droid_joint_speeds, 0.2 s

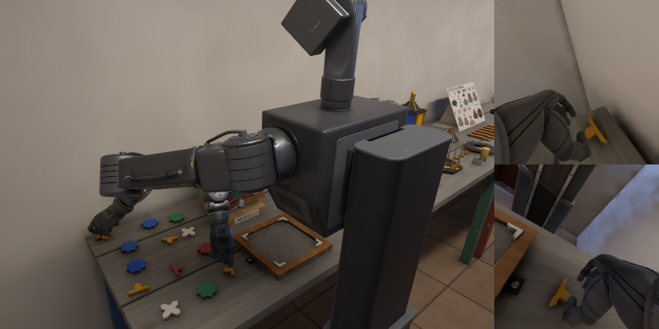R joints 68 -4 -108 84 107 -60 -79, 263 141 43, 0 -1 -100, -92 39 0, 17, tips 14 18 91, 14 60 91, 5 37 63, -9 34 55, -18 33 50. L joints 75 36 -112 65 46 -71 155, 625 379 47, 41 4 -91, 8 -100 0, 17, tips 14 -19 91, 14 -60 92, 5 -36 62, -8 -34 55, -18 -33 50. Torso joints 801. Base. Camera -377 552 695, 73 -55 -41, -60 -80 0

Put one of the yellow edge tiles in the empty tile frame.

[-0.35, 0.00, 0.15, -0.24, -0.30, -0.15, -0.12, 0.78, 0.000, 0.000, 0.000, 0.000, 0.000, 0.000, 0.000, 0.000, 0.000, 0.000, 0.000, 0.000, 0.000, 0.000, 0.000, 0.01, 0.01, 0.00, 0.01, 0.00, -0.01, 0.00, 0.79, 0.000, 0.000, 0.000, 0.000, 0.000, 0.000, 0.000, 0.000, 0.000, 0.000, 0.000, 0.000, 0.000, 0.000, 0.000, -0.003, 0.000, 0.000, 0.00]
